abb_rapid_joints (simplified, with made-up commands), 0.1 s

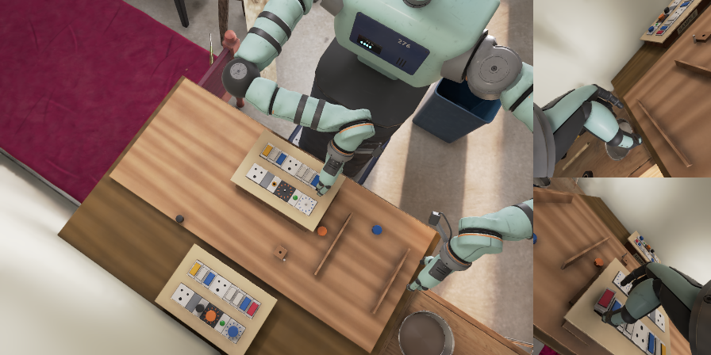R joints 85 23 -74 111 87 -123 143, 422 58 111, 1 0 -100, 100 0 1, 37, tips 13 5 104, 13 73 105, 5 37 62. L joints 69 92 -63 113 88 -64 65, 512 351 170, 0 0 -100, -100 1 0, 36, tips 13 -6 104, 13 -73 105, 5 -37 63. Torso joints 255. Base. Camera 708 57 1107, -20 -13 -97, -55 83 0
T_ROB_R: MoveAbsJ [85.4,22.7,-73.8,110.8,86.8,-123.4,143.3], v10, fine, tool0;
T_ROB_R: g_MoveTo 36.7;
T_ROB_R: Set_thumb [12.7,5.5,104.4];
T_ROB_R: Set_index [12.7,72.9,105.2];
T_ROB_R: Set_middle [5.4,36.7,61.9];
T_ROB_L: MoveAbsJ [69.1,92.3,-63.0,113.5,87.9,-64.0,65.3], v10, fine, tool0;
T_ROB_L: g_MoveTo 36.5;
T_ROB_L: Set_thumb [12.8,-5.7,104.1];
T_ROB_L: Set_index [12.7,-73.0,104.9];
T_ROB_L: Set_middle [5.4,-36.5,62.5];
Set_torso [255.2];
Set_base [0.0,0.0,0.0];

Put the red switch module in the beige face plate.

T_ROB_R: MoveAbsJ [88.1,21.5,-75.0,109.3,90.5,-126.0,144.3], v150, fine, tool0;
T_ROB_R: g_MoveTo 36.3;
T_ROB_R: Set_thumb [12.7,5.8,104.4];
T_ROB_R: Set_index [12.6,72.9,105.3];
T_ROB_R: Set_middle [5.4,36.7,61.7];
T_ROB_L: MoveAbsJ [69.0,92.3,-63.0,113.5,87.9,-63.9,65.3], v10, fine, tool0;
T_ROB_L: g_MoveTo 36.3;
T_ROB_L: Set_thumb [13.0,-5.6,104.1];
T_ROB_L: Set_index [12.6,-73.1,104.9];
T_ROB_L: Set_middle [4.6,-36.5,62.6];
Set_base [0.0,0.1,0.0];
